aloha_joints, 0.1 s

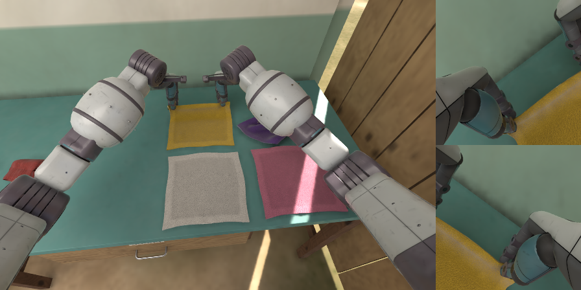R joints 67 21 -41 84 25 -76 31, 865 -95 879, -2 0 -100, 100 9 -2, 0, tips 22 46 154, 31 65 156, 6 64 154. L joints 68 23 -43 84 28 -75 31, 867 103 880, -2 0 -100, -99 11 2, 0, tips 21 -45 155, 29 -66 156, 6 -65 155. Torso joints 492. Base. Head -6 52. Camera 183 -8 1452, 62 -6 -78, -10 -99 0
[1.184, 0.404, -0.753, 1.459, 0.492, -1.305, 0.542, 0.00, 0.021, -0.045, 0.155, 0.029, -0.066, 0.156, 0.006, -0.065, 0.155, 1.162, 0.373, -0.722, 1.467, 0.436, -1.328, 0.548, 0.00, 0.022, 0.046, 0.154, 0.031, 0.065, 0.156, 0.006, 0.064, 0.154, 0.492, 0.000, 0.000, 0.000, -0.101, 0.901]

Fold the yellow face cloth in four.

[1.169, 0.424, -0.747, 1.521, 0.494, -1.345, 0.558, 0.00, 0.023, -0.071, 0.146, 0.028, -0.048, 0.149, 0.006, -0.058, 0.152, 1.146, 0.390, -0.716, 1.530, 0.438, -1.369, 0.564, 0.00, 0.023, 0.068, 0.146, 0.029, 0.049, 0.149, 0.007, 0.059, 0.151, 0.492, 0.000, 0.000, 0.000, -0.100, 0.900]
